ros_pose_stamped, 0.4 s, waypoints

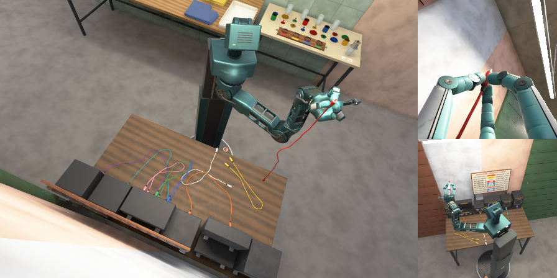R 460 181 928, 47 -44 77, -81 -57 16, 6, tips 0 -13 151, 8 5 150, -11 6 151. Base. Camera 807 -231 1374, -46 12 -88, 6 99 11
pose: {position: {x: 0.4597, y: 0.1814, z: 0.9281}, orientation: {x: 0.331, y: -0.086, z: 0.822, w: 0.455}}
gripper: {position: 0.0060}
thumb: {thumb_x: 0.0000, thumb_y: -0.0126, thumb_z: 0.1510}
index: {index_x: 0.0079, index_y: 0.0046, index_z: 0.1500}
middle: {middle_x: -0.0106, middle_y: 0.0061, middle_z: 0.1515}
base: {forward: 0.0000, left: 0.0000, turn_left: 0.000}

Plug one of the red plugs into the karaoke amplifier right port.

pose: {position: {x: 0.5008, y: 0.0514, z: 0.8584}, orientation: {x: 0.339, y: -0.116, z: 0.740, w: 0.569}}
gripper: {position: 0.0000}
thumb: {thumb_x: 0.0000, thumb_y: 0.0007, thumb_z: 0.1438}
index: {index_x: -0.0071, index_y: -0.0064, index_z: 0.1390}
middle: {middle_x: 0.0075, middle_y: -0.0039, middle_z: 0.1394}
